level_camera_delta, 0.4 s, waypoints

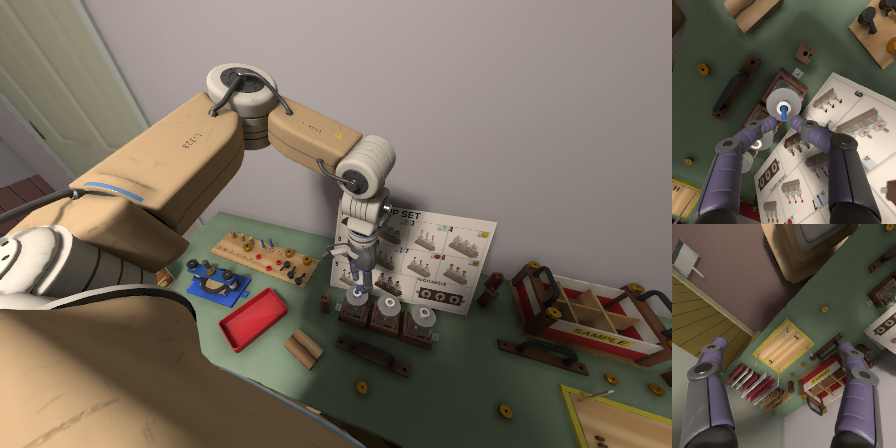R 407 267 -71, 0 100 0, -38 0 92, 126, tips 0 -74 146, 0 74 147. L 54 468 310, 1 100 -2, -34 2 94, 14, tips 0 16 146, 0 -15 147. Base. Head 38 42. Camera 623, 0 67 74, 100 0 0

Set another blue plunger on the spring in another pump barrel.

R500500500500500500500t500500500i500500500 L498492501500500500501t500501500i500499500 B500500500
